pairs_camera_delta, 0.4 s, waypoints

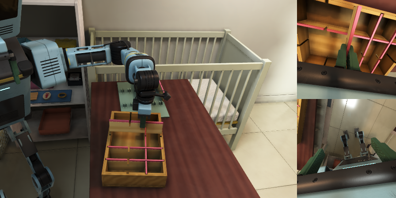R -419 -36 631, -7 81 58, -75 34 -57, 110. L -24 101 955, -9 81 58, 1 58 -81, 4. Base. Camera 772, 7 -81 -58

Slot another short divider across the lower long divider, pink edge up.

R: position x=+0 y=-1 z=+0 | L: position x=+1 y=+4 z=-2 rotation rx=+0.2 ry=-1.2 rz=-0.7 grip=-4 | base forward=+0 left=+0 turn_left=+0.0
